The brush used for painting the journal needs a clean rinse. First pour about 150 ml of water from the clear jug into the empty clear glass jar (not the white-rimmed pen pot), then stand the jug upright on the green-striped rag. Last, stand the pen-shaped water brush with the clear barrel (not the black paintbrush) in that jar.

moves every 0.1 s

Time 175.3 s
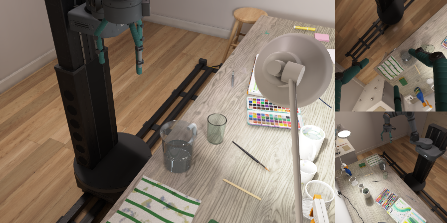C538 R471627475500600500546500589128e454539529

hold
R501501501500498500500
R503503502499495499492
R506505503497489498500
R508508505496484497484
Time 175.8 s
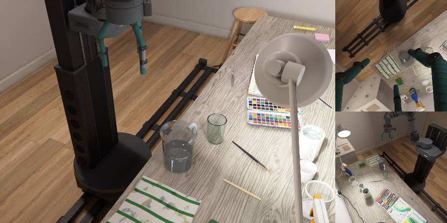C538 R472629476502600498535502594121e453539531

R511511507494479497500
R514514508492473496485
R516516510491469496500
R517518510490468497484
R517520510489467498500
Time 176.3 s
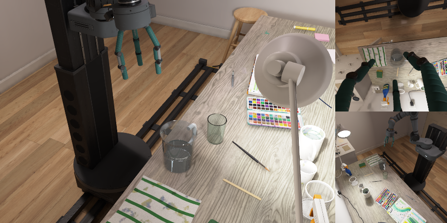C538 R481638481513598485481517597094e451537538

R517521510488467498485
R517521510487468499500
R518522510486468500484
R516520510488472500500
R512517507490478501500
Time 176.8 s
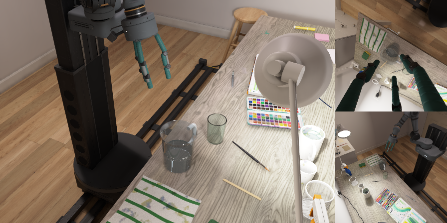C538 R490650487525593473432537564073e449537539

R510515505490481501500
R511514506490481501491
R511515507489480502500
R513517508488479502500
R516519509487478502491e507518496
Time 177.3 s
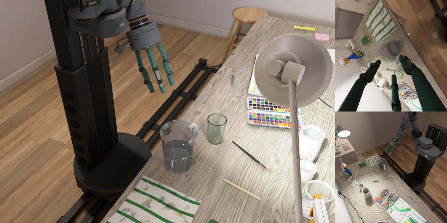C538 R496659490533587465413543524063e450542534

R518523510484475504500e513523499
R518527511481472505489e522527498
R518528512480472506500e530530497
R519530512480473507497
R519531511478474508500
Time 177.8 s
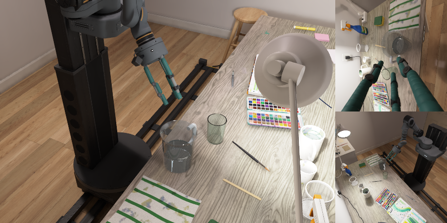C538 R505675496544577454412529463048e464557533

R518531510478475508500
R518531508479477508500
R517531506482481507500
R516531502485485506500
R514528499489489504500
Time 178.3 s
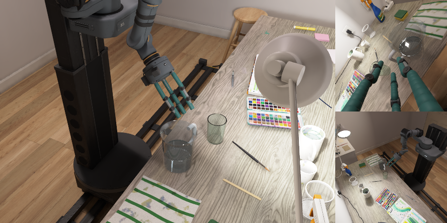C538 R514692499553566447431499428048e482582535

R511523497493493503500
R508517496496497501500
R506511496e500512498
R503506497500500500500e498504498
Re499501499
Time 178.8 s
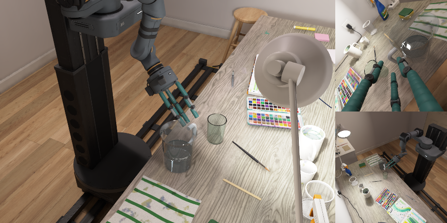C538 R518699497555564446434493425048e486593534

hold
R501500500
hold
R501501499
R502503498
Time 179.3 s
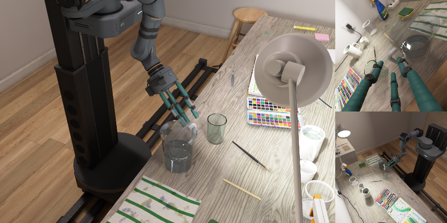C538 R518699497555564446434494425048e486593534

R506506496
R509510493
R511513491
R512514489
R511513489
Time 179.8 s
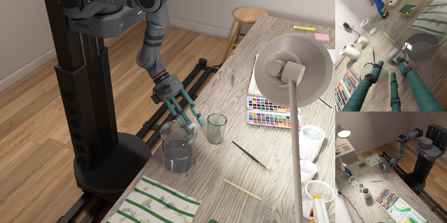C538 R524706492555564446434494425048e488599531

R509511491
R507507494
R504505496
hold
hold
R500500500500500500460
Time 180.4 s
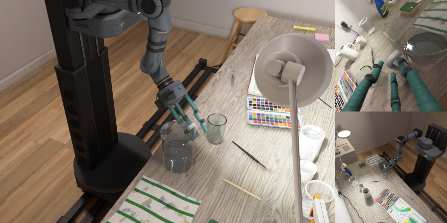C538 R527709490555564447434494425048e489602528

R500500500500500500460
R500500500500500500460
R500500500500500500460
R500500500500500500464
hold
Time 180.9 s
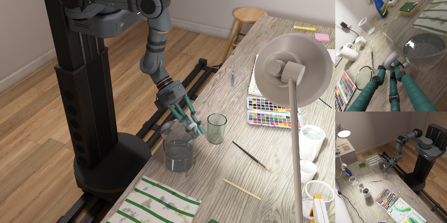C538 R526709490554564446434494425023e489602528

hold
hold
hold
hold
hold
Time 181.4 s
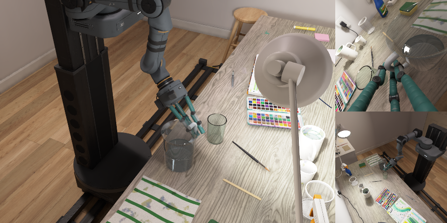C538 R526709490554565446434493425022e490602528

hold
R502498500
R502495500
R502490502
R501485503500499499500
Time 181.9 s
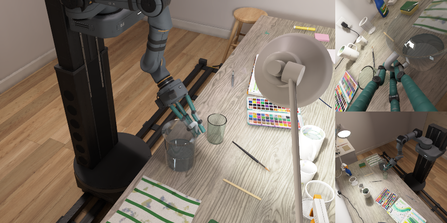C538 R527707490555565448434496425022e489600528

R501479506500499500500
R502473509500498500500
R504468512500497499500
R505465514501496498500
R507462518502495498500
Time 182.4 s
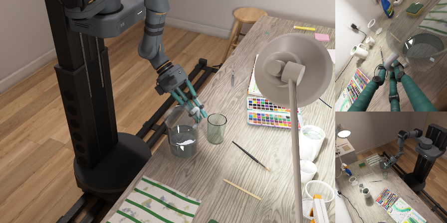C538 R529693496559565453437501422022e486585530

R509461520503495497500e484465512
R511461524504494496500
R511462526505493496500
R512465528506493496500
R514468530506492496500
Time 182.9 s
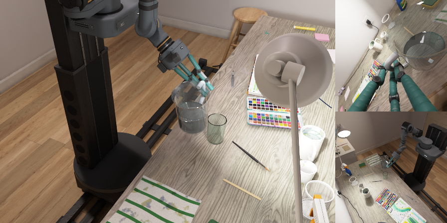C538 R534673509569566468446516417022e477566535

R514473532507492496500
R514478533508491495500
R516486533508491495500
R517493533508491496500
R517501533509491496500
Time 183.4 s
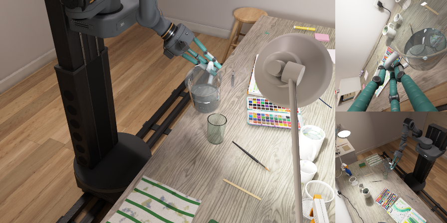C538 R543664527578563492462536415022e474559537

R516509532509491496500
R515515529508492497500
R514519526507493498500
R513520522506494498500
R510520518505495499500
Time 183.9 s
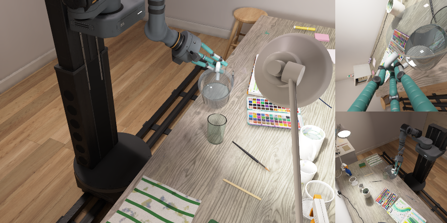C538 R551673543581557516478554419022e485572534

R507518513503496499500
R506515510502497499500
R504511507501498500500
R502507504500499500500
R500502502
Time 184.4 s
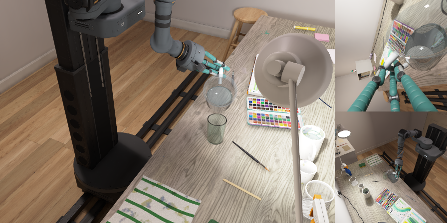C538 R554681548581555523483559421022e490581532

hold
hold
hold
R500498498
R499497497500500500500
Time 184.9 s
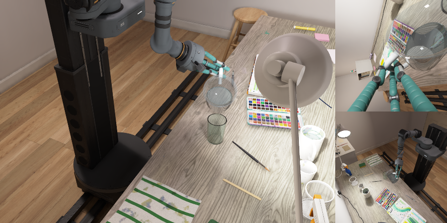C538 R554681548581555523483559421022e490581532

R499496496501500500500
R499496494502500500500
R498495492503500500500
R498494491505500500500
R498493490505500500500
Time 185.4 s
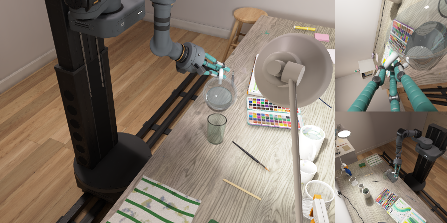C538 R554679545580553528483565426022e488581527

R498493490505500500500
R498493491504501499500
R498494492504501499500
R498495493504500500500
R499495495503500500500
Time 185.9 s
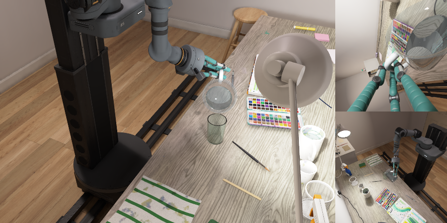C538 R553676540580549534483573434022e486581520

R499495496502501499500
R499496498502500499500
R499496497502500500500
R499496497502500500500
R499496498502500499500
